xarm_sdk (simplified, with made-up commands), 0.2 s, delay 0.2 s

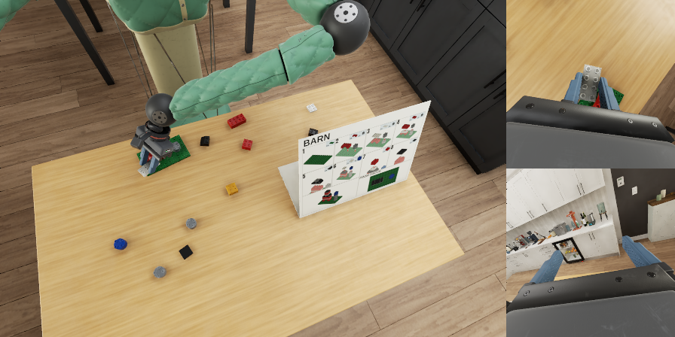R 689 -381 677, 99 15 -7, 14 -98 -14, 110. L 606 -233 73, 25 -50 -83, -90 -43 0, 31. Camera 1038 -110 857, -35 21 -91, 39 92 6
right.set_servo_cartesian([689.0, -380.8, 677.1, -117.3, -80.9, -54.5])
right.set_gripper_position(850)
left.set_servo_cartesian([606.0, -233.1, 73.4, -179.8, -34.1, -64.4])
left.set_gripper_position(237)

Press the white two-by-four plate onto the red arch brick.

right.set_servo_cartesian([688.9, -381.0, 677.2, -117.1, -81.0, -54.7])
left.set_servo_cartesian([561.8, -218.5, 69.9, -180.5, -33.8, -79.1])
left.set_gripper_position(149)
